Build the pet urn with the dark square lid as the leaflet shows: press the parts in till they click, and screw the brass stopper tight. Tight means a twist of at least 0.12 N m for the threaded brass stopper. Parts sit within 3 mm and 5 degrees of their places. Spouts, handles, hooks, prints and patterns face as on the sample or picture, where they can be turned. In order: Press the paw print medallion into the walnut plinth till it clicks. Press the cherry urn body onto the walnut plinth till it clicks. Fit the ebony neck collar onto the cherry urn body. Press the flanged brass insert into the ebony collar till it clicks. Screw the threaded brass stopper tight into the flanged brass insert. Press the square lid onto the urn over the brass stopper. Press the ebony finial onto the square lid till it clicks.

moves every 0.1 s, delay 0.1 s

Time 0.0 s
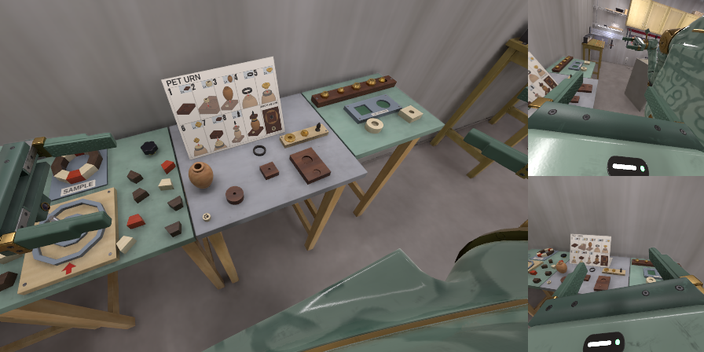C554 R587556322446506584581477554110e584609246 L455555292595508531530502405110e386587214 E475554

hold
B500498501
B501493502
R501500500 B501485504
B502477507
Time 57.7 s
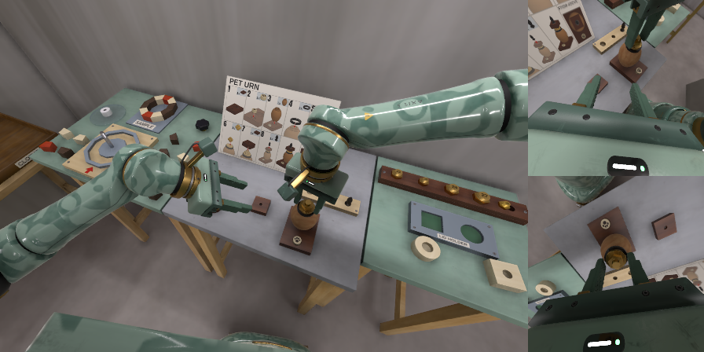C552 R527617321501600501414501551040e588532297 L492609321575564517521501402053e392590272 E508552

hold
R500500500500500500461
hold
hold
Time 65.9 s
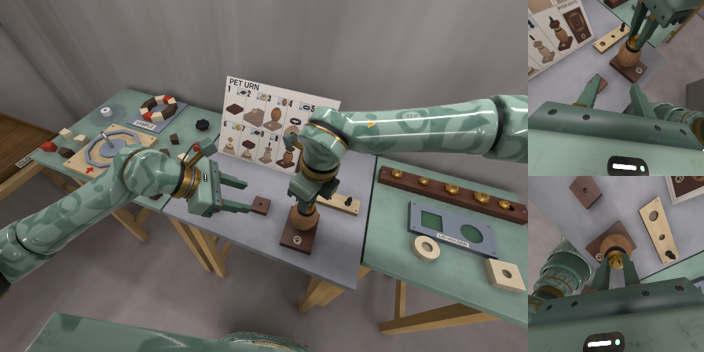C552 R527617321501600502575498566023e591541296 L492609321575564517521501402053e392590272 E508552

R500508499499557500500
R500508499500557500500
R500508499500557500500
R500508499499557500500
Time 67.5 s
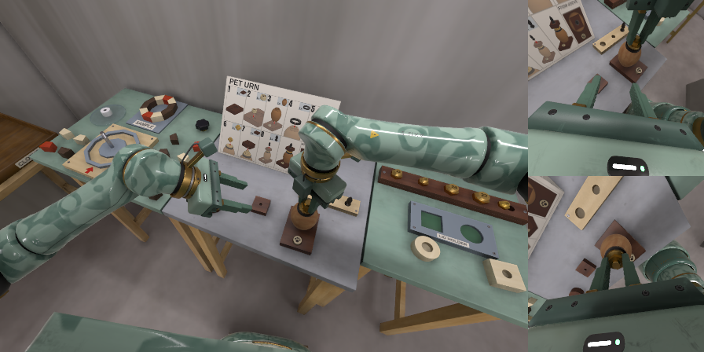C552 R527617321502600501558500419023e593555293 L492609321575564517521501402053e392590272 E508552

R499508499499511500500
R499508499500513500500
R499508499500513500500
hold
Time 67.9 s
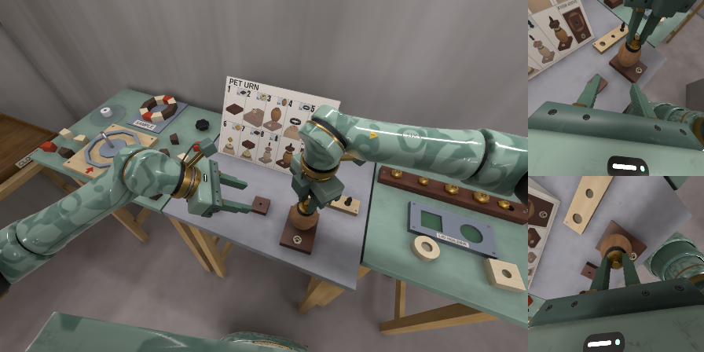C552 R527617321502600501546501411023e593556293 L492609321575564517521501402053e392590272 E508552

R499508499499503500500
hold
hold
R499508499500502500500
R499508499500504500500
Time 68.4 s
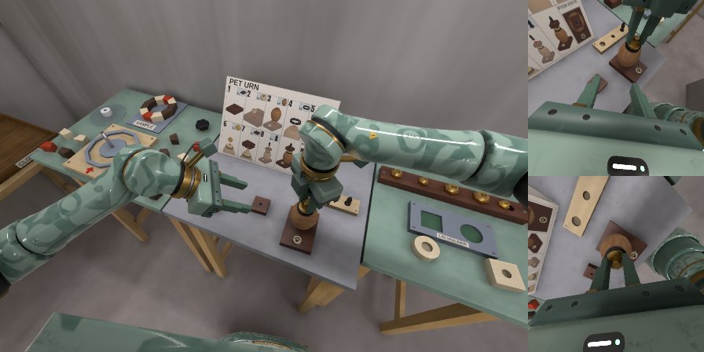C552 R527617321502600501542501409023e592557293 L492609321575564517521501402053e392590272 E508552

R499508499499508500500
R499508499500511500500
R499508499500513500500
R500508499499513500500
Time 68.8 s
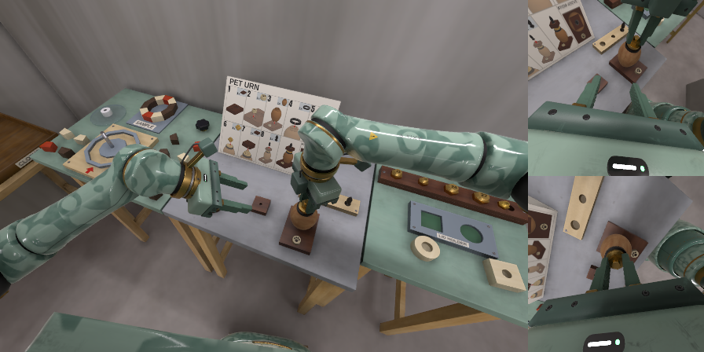C552 R527617321501600501531501405023e593557292 L492609321575564517521501402053e392590272 E508552

R500508499499509500500
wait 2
R500505500500501500500
R500503500500500500500
R500502500
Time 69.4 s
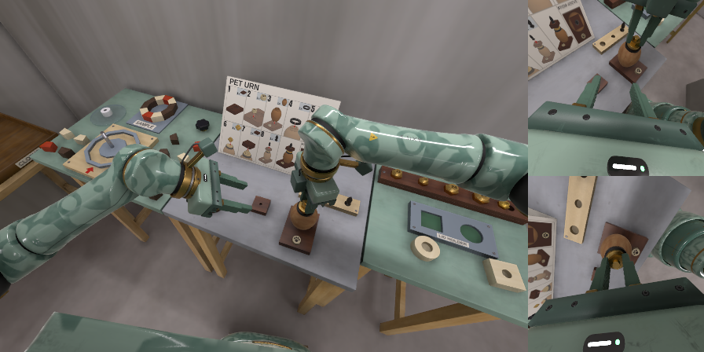C552 R527617321501600501522501403023e592558292 L492609321575564517521501402053e392590272 E508552

R500502500500500500518
hold
hold
hold
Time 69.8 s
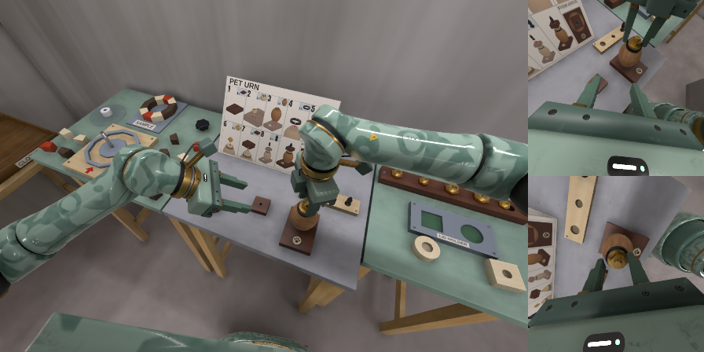C552 R527617321501600501522501403040e593558292 L492609321575564517521501402053e392590272 E508552

R500501499 L500500500500500500514
R500494499 L501504502500503500500
R501485499500499500500 L502508506500507500500
R506481499500493503500 L503513510500512500500
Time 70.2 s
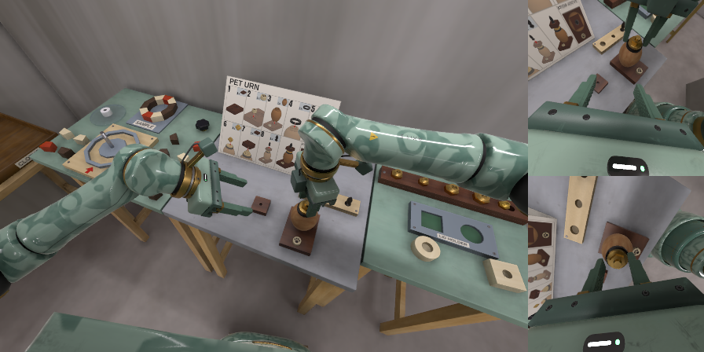C552 R527617321502600501522501403041e593558292 L492610322576564516519501402067e393590272 E508552

R513483499500487507500 L503519514500516500500
R520491498500480511500 L504523516500518500500
R524499497500475513500 L504523516500519500500
R526502496503474514500 L503522516500520500500
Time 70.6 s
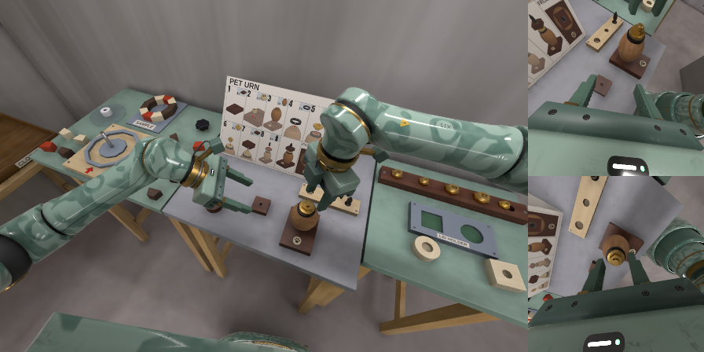C552 R532610320492600500540503408041e601555288 L493618327577564499497501400067e398590279 E508552

R526501496506474514500 L503522515500519500500
R526499496508474514500 L506522510501514500500
R527498495510475514500 L508522506501509500500
R528496495513476512500 L508520501
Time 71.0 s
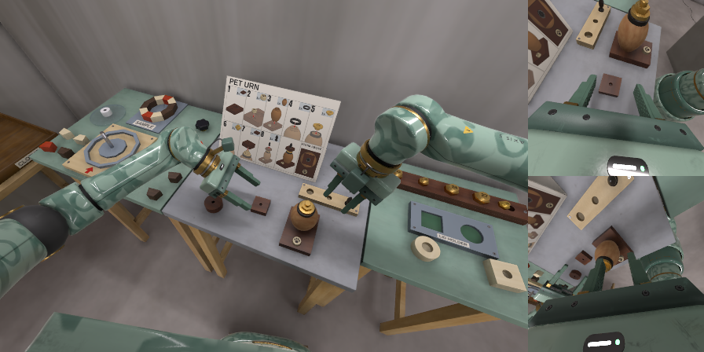C552 R543611318472596500570520431041e616557275 L495628334574564478471501404067e408588290 E508552

R529493495516477511500 L508517499500501501500
R530491495518478510500 L505511498
R530490495520480509500 L502503499
R531488495522481506500
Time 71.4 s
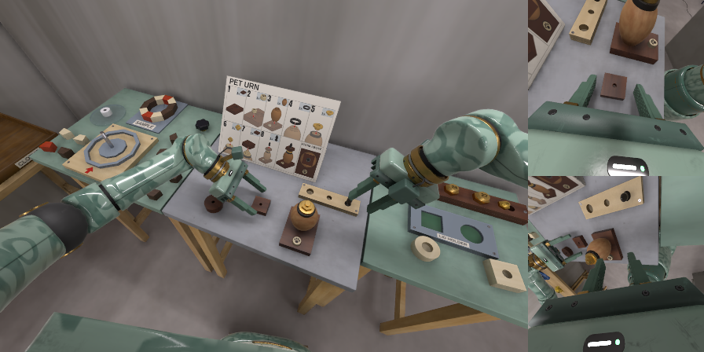C552 R555608316456589508583544465041e628556258 L498635334572565475467501406067e413590292 E508552

R531486495524482503500
R532484495525483501500
R532483495526485499500
R532481495527486496500
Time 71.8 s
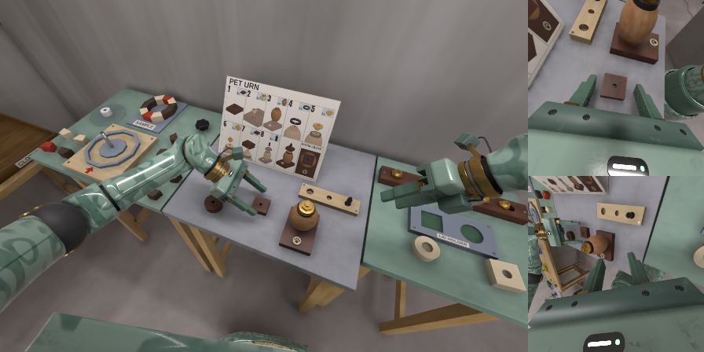C552 R569602314446581524584554505041e636550240 L498635334572565476468501405067e413590292 E508552

R532480494527487493500
R532479494526488491500
R532478494525489488500
R532477494524490486500
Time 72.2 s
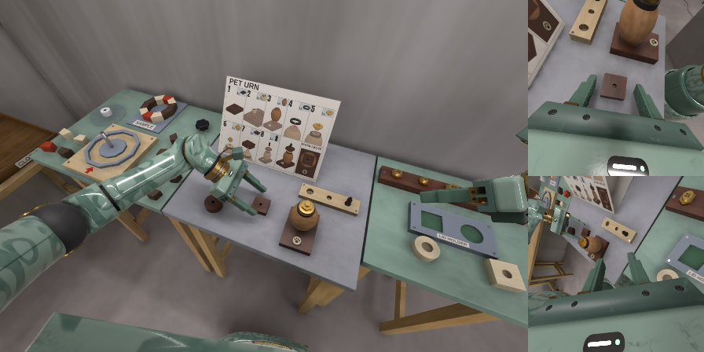C552 R583594312447573544584537540041e639541222 L498635334572565476468501405067e413590292 E508552

R529478493522491486500
R522483495517493489500
R514489497511495493500e497494483
R507495499506498496500
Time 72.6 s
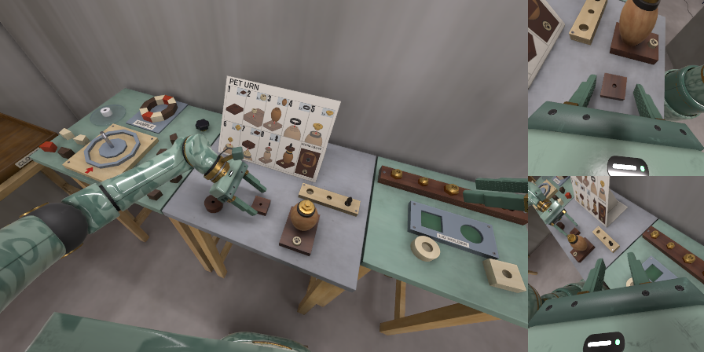C552 R595585309454566559581505558041e637531209 L498635334572565476468501405067e413590292 E508552

hold
hold
hold
L502504499
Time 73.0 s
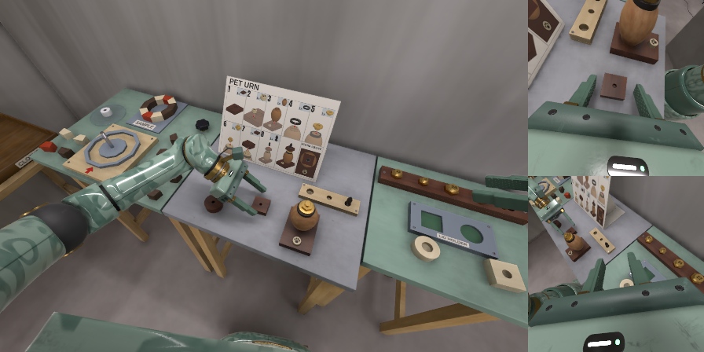C552 R597584309455565562580499559041e637531206 L498635334572565476468501405067e413590292 E508552

L505509499
L506510498
L504509498
L503506499
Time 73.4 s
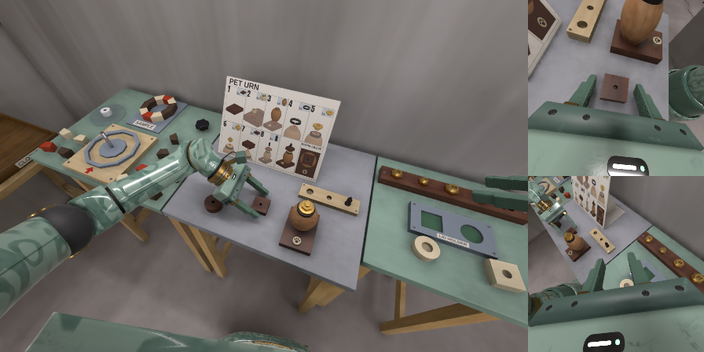C552 R597584309455565562580499559041e637531206 L500638333572565476468500405067e415591291 E508552

L502503500501500500500
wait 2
L500500499500500500460
L500500499500500500460
L500499500500500500460
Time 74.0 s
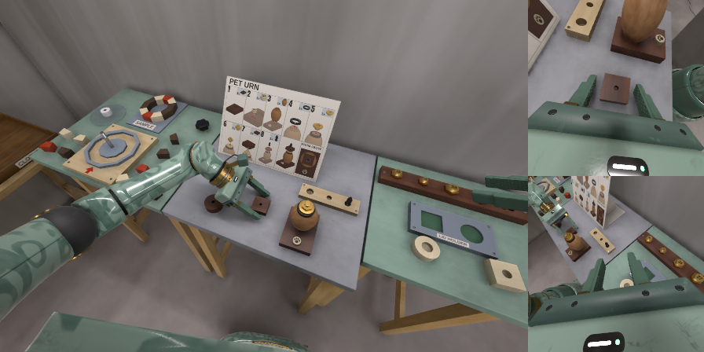C552 R597584309455565562580499559041e637531206 L501640333572565476468501405067e416592291 E508552

hold
hold
L499500499500500500460
L500500499500500500490
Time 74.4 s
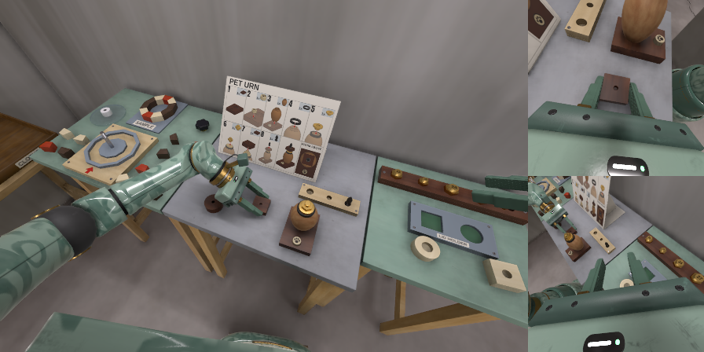C552 R597584309455565562580499559041e637531206 L501640333572565476468501405044e416592291 E508552

L500500500500500500490
L500499500500500500490
L500492499
L502484498
R500499499 L508474495
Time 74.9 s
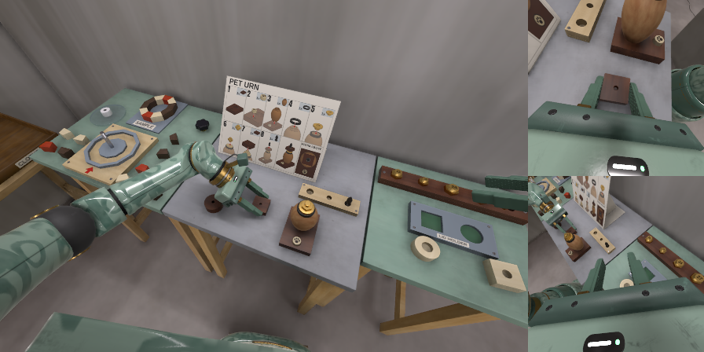C552 R597584309455565562580499559041e637531206 L501638333572565476468501405044e415591291 E508552

L515466490e498497503
L520460487500501500500e501497505
L524455485
L525453484
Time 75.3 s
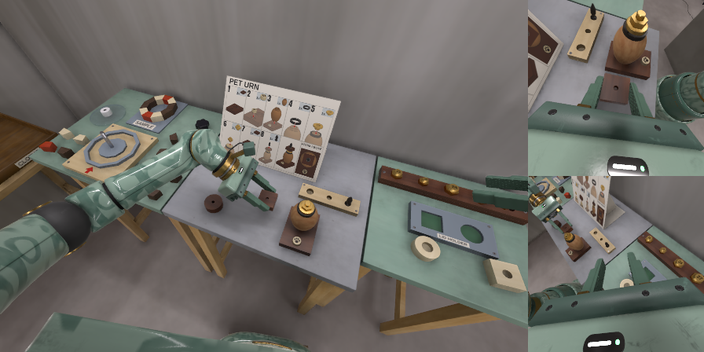C552 R597583309455565562580499559041e637531206 L507625330572565476467502405044e414589293 E508552

L523456484500501500500
L518466488
L512477493499501499500
L505489496499501499500
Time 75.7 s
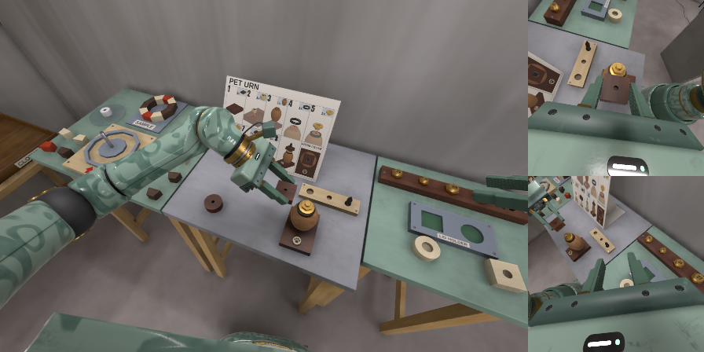C552 R597583309455565562580499559041e637531206 L516607323572565476467502406044e417586298 E508552

hold
hold
L500500500
L501500500
L505500498
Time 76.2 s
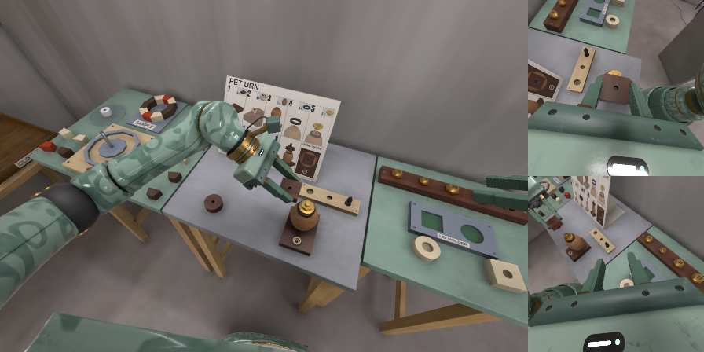C552 R597583309455565562580499559041e637531206 L517604322572565475466501406044e418585298 E508552

L510500496
L516502494
L519504493
L518505493
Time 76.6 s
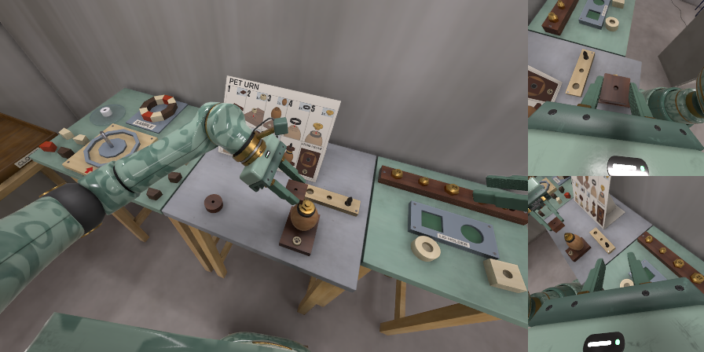C552 R597583309455565562580499559041e637531206 L522605321572565474466501406044e421586299 E508552

L514506494
L509507496
L504507498
L501506499
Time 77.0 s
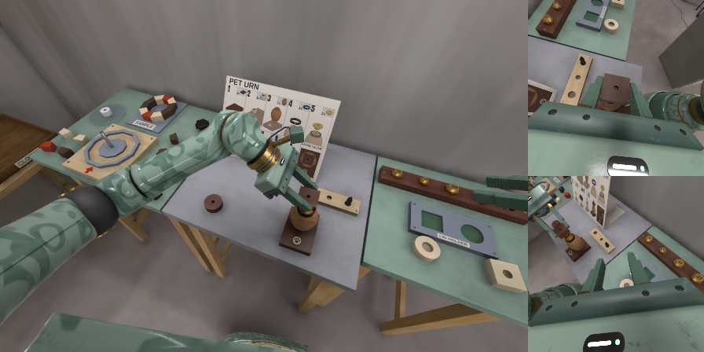C552 R597583309455565562580499559041e637531206 L528608319572565475466501406044e426587299 E508552

L500505500
L500505500e502504496
L500505500
L500507500500500500500
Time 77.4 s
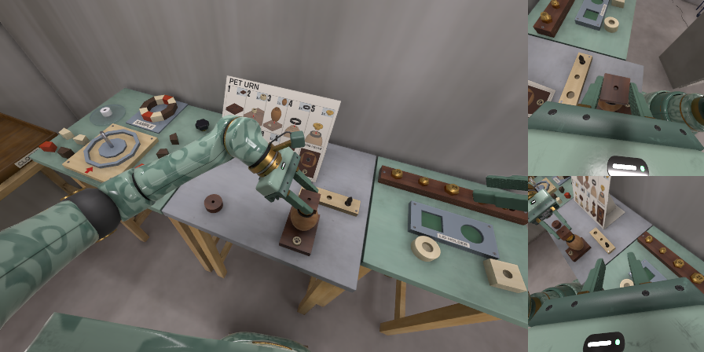C552 R597583309455565562580499559041e637531206 L528610319572564474466501406044e426589298 E508552

L500507500
L499508500
L500510500
L500510500
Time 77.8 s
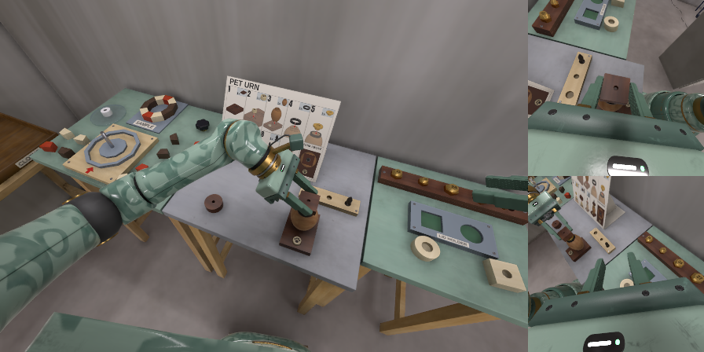C552 R597584309455565562580499559041e637531207 L528612319573564474466501406044e427590297 E508552

hold
hold
L500505500
L500501500
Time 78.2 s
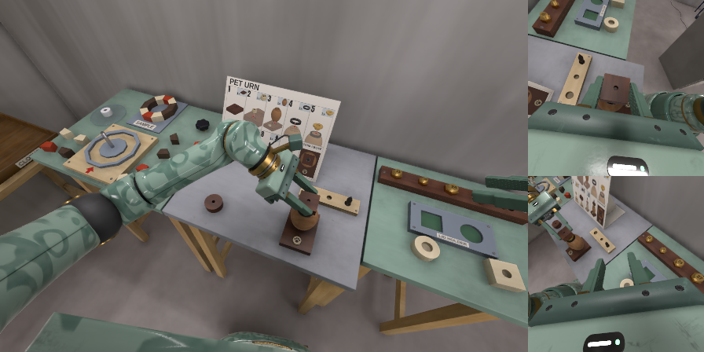C552 R597584309455565562580499559041e637531207 L528612319573563474466501406044e427590297 E508552

L500500500
L500500500500500501518
hold
hold
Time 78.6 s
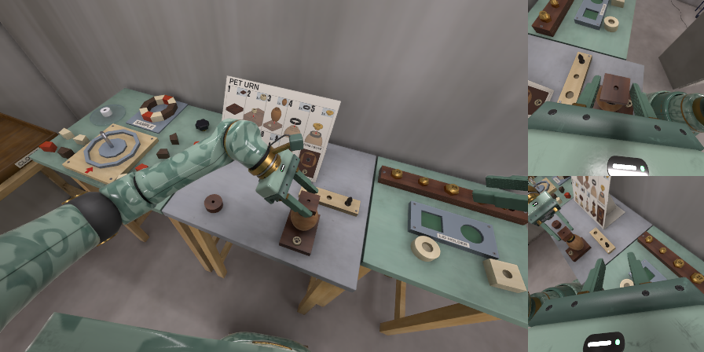C552 R597583309455565562580499559041e637531206 L528611319573564474466501406062e426590297 E508552

L499500500
R499501500500500500491 L498499500
R495505503500499500500 L494496502
R491511506500498500500 L489492504
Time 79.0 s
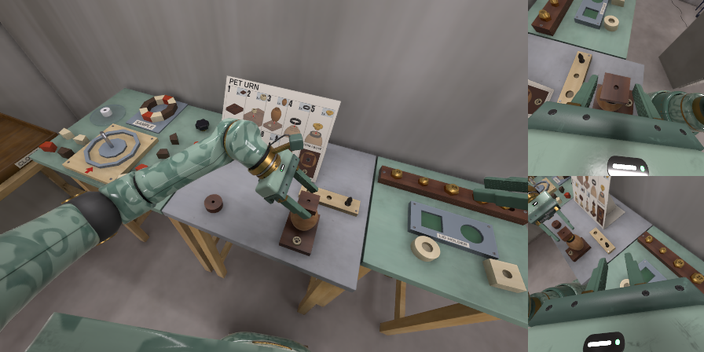C552 R596584309455565562580499560032e637531206 L528611319572564474466501406062e426589297 E508552

R483522512500497500500 L481490506500498500500
R476531516500495500500 L473489506500496500500
R472535518500495500500 L470493504500491500500
R471537519500495499500 L471499501500486500500
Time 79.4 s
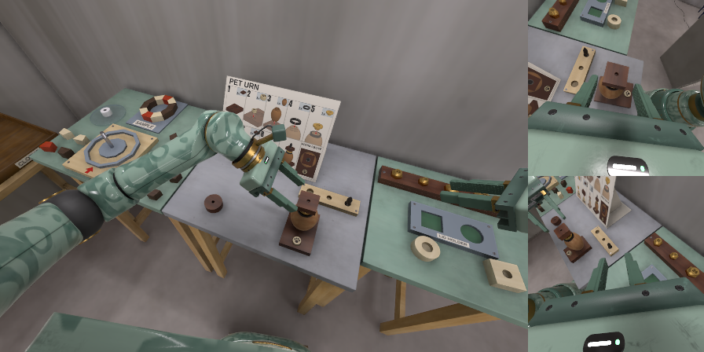C552 R588594315451565559577499564032e638537215 L519607321573564478470501405062e419587297 E508552

R471537519500495499500 L471502500500484500500e469509474
R471537519499495500500 L470502500500483500500e470508472
R471537519499495500500 L470503500500483500500
R471537520500494500500 L470504499500483500500
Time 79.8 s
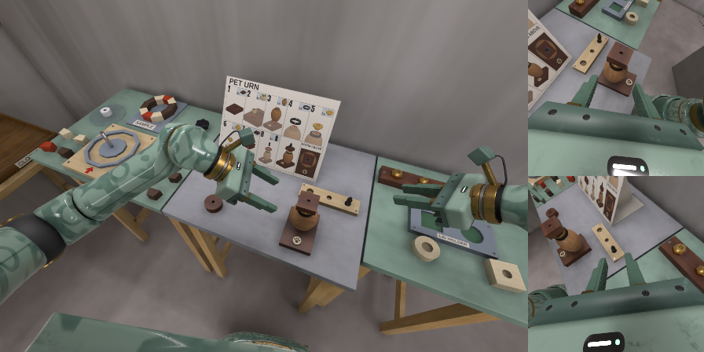C552 R576611323447565554571500570032e637550231 L506608321577564496494501400062e406590287 E508552

R473536519500494499500 L470503499500484500500
R475534517500495499500 L473502499500486500500
R479530515 L480502500500489501500
R484525512500499500500 L488501500500493501500
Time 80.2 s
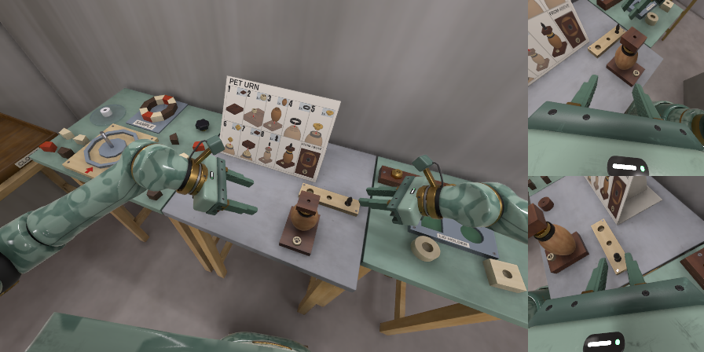C552 R564626331443566549565499576032e631562245 L494609321576564513516501401062e394590275 E508552

R490520509 L494500499500497500500
R493515506
R496508503 L500500500
hold
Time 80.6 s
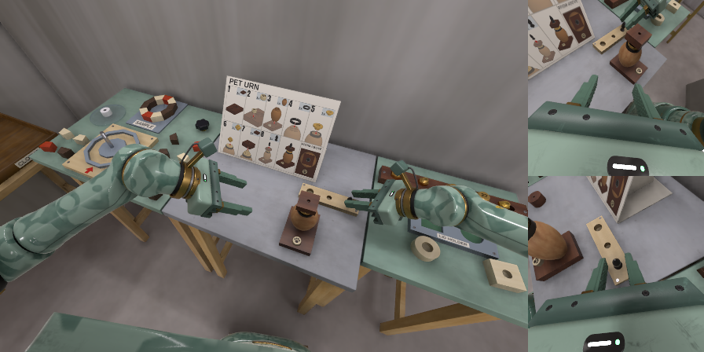C552 R560634335443566549564499577032e626569251 L492609321575564517521501402062e392589272 E508552

hold
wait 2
R499503501501500500500
R498506502
R497506501e498501505
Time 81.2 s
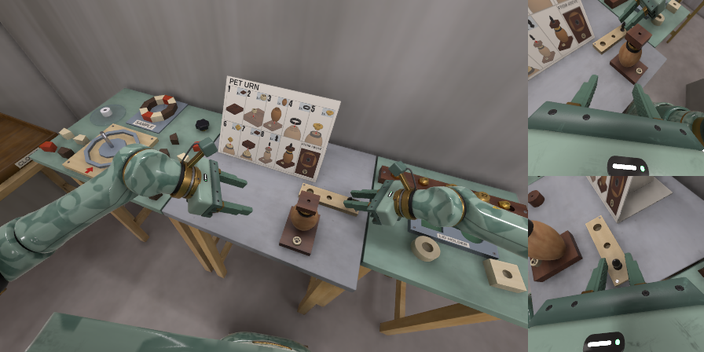C552 R560635335443566549564499576032e626570252 L492609321575564517521501402062e392590272 E508552

R498504501
hold
hold
R500499499500500499469
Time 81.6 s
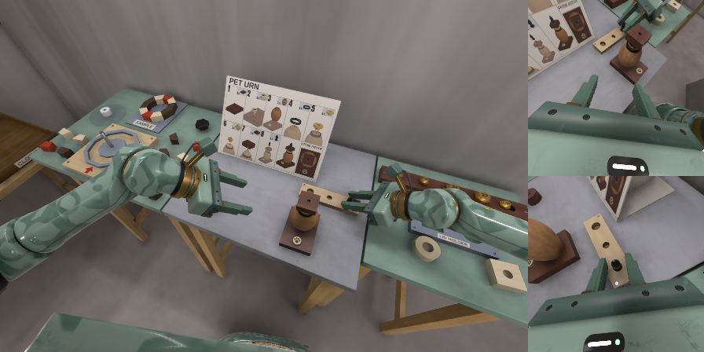C552 R559636336443566549564498577032e625570253 L492609321575564517521501402062e392589272 E508552

hold
R500500500500500500500
hold
R500499499
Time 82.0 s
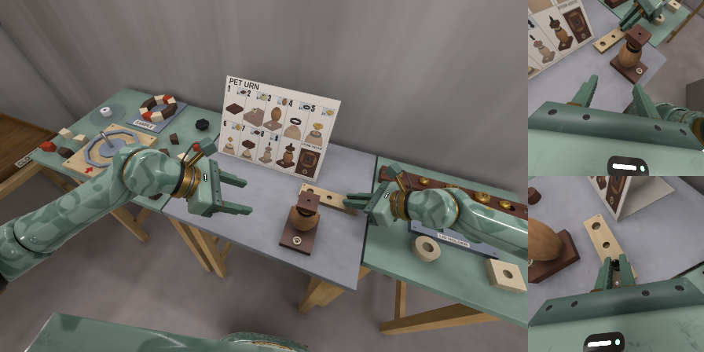C552 R559636336443566549564498577013e625570253 L492609321575564517521501402062e392589272 E508552

R500493499
R499485499
R493478495500499500500
R486474490500497500500
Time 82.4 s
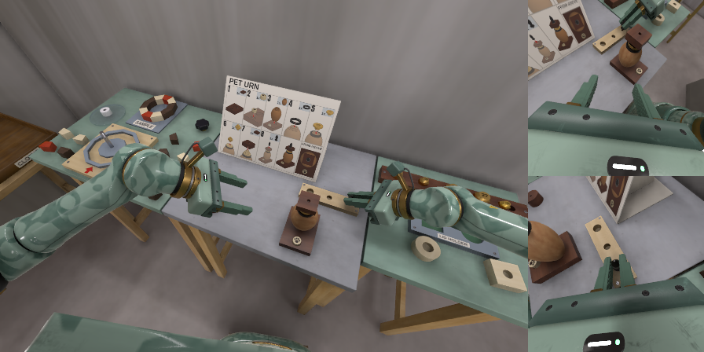C552 R559633335443566549564498576013e626569253 L492609321575564517521501402062e392589272 E508552

R477469484500495500500
R470465479500494500500
R467463477500494500500
R466463476500494501500
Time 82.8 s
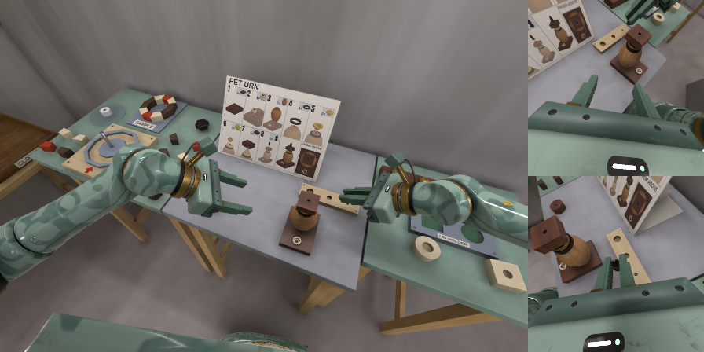C552 R550621329441566546560498580013e628565252 L492609321575564517521501402062e392589272 E508552

R467464477500494501500
R469466478500494500500
R476474483500495500500
R484483489500496500500
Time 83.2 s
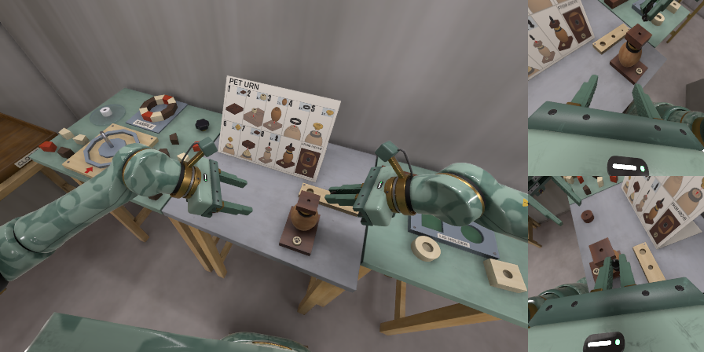C552 R536605320437566541553498585013e628562254 L492609321575564517521501402062e392589272 E508552

R492491494
hold
hold
hold
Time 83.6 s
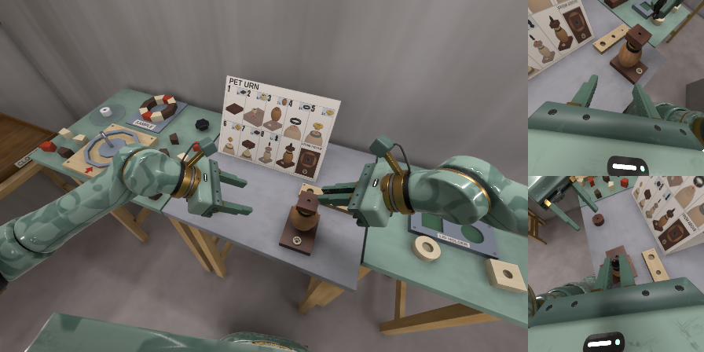C552 R531601317435566539550498586013e628561256 L492609321575564517521501402062e392589272 E508552

R494502504499500501500
R488503507
R485506508
R486508507
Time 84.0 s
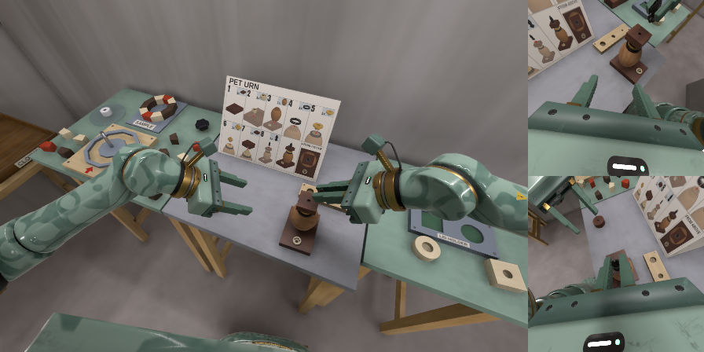C552 R528602319435565538550499587013e626563258 L492609321575564517521501402062e392589272 E508552

R490509505
R495508502
R499506500
R500505500
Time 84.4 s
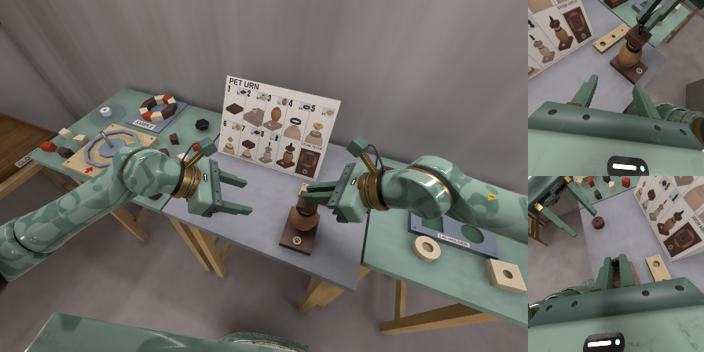C552 R525606320435566538550499587013e622566262 L492609321575564517521501402062e392589272 E508552

R500504500
R500504499
R500507499
R500508500
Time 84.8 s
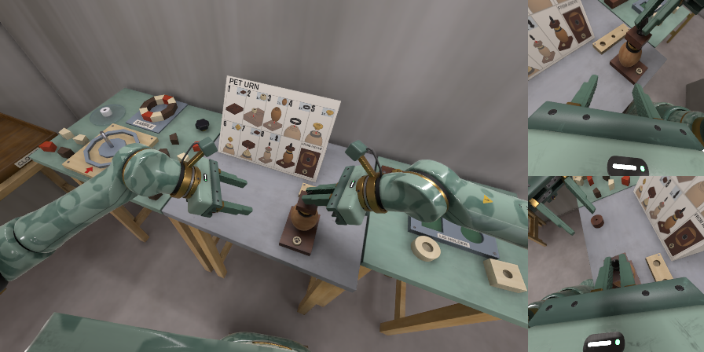C552 R525608320435565538550499587013e622567262 L492609321575564517521501402062e392589272 E508552

R500510500
R500513500
hold
hold
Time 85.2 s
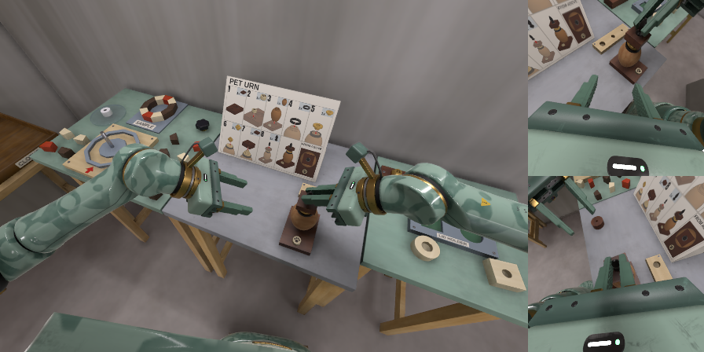C552 R525608321434563540550498587013e622568261 L492609321575564517521501402062e392590273 E508552

R500508500
R500503499e499496505
R500502499
R500502499498500498518
hold
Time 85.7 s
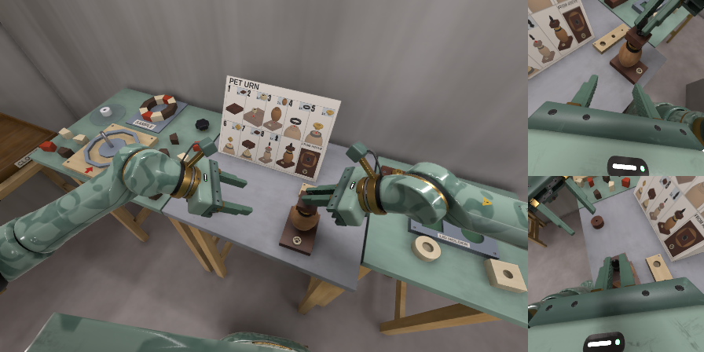C552 R525608320434564539550499587013e622567261 L492609321575564517521501402062e392589272 E508552

R500501500
hold
R501499499
R505495497
